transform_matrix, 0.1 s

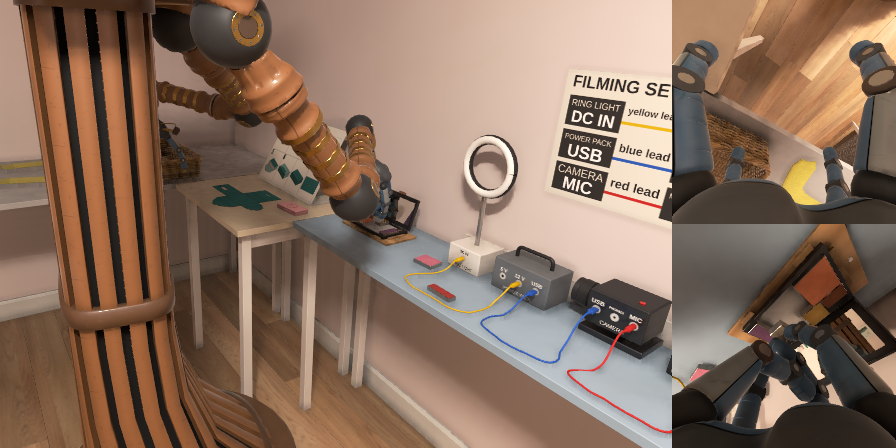R 665 203 78, 33 2 -94, 94 13 33, 0, tips 0 32 116, 13 0 180, 0 -7 152, -14 0 181. L 72 831 107, 0 0 -100, 0 -100 0, 195, tips 0 110 179, 110 0 179, 0 -110 179, -110 0 179. Camera -146 -1084 599, 43 83 -35, 90 -44 5
right matrix: -0.132 0.936 0.326 0.665 0.991 0.131 0.024 0.203 -0.020 0.327 -0.945 0.078; gripper: 0.000; thumb: 0.000 0.032 0.116; index: 0.013 0.000 0.180; middle: 0.000 -0.007 0.152; ring: -0.014 0.000 0.181
left matrix: 1.000 0.000 -0.003 0.072 0.000 -1.000 0.000 0.831 -0.003 0.000 -1.000 0.107; gripper: 0.195; thumb: 0.000 0.110 0.179; index: 0.110 0.000 0.179; middle: 0.000 -0.110 0.179; ring: -0.110 0.000 0.179

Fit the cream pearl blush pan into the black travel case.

right matrix: -0.140 0.932 0.335 0.671 0.990 0.134 0.041 0.231 -0.007 0.338 -0.941 0.070; gripper: 0.001; thumb: 0.000 0.033 0.118; index: 0.007 -0.001 0.177; middle: 0.000 -0.010 0.149; ring: -0.006 0.001 0.177
left matrix: 1.000 0.000 -0.002 0.072 0.000 -1.000 -0.001 0.831 -0.002 0.001 -1.000 0.107
